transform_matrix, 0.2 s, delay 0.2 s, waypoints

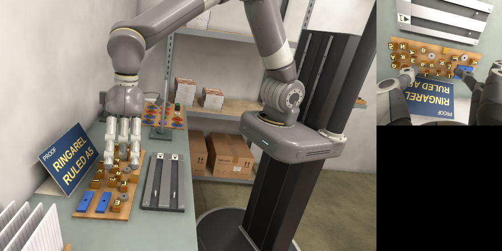R 622 24 119, 1 2 -100, 21 98 2, 85, tips 0 -62 176, 30 122 159, 0 46 178, -30 122 159. Base. Camera 726 636 463, -40 -83 -39, -91 38 13
matrix: -0.977 0.212 0.008 0.622 0.212 0.977 0.021 0.024 -0.004 0.022 -1.000 0.119; gripper: 0.085; thumb: 0.000 -0.062 0.176; index: 0.030 0.122 0.159; middle: 0.000 0.046 0.178; ring: -0.030 0.122 0.159
base: 0.000 0.000 0.000

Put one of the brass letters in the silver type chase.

matrix: -0.963 0.271 0.010 0.624 0.271 0.962 0.025 0.028 -0.003 0.027 -1.000 0.108; gripper: 0.065; thumb: 0.000 -0.052 0.176; index: 0.030 0.125 0.157; middle: 0.000 0.034 0.178; ring: -0.030 0.125 0.157
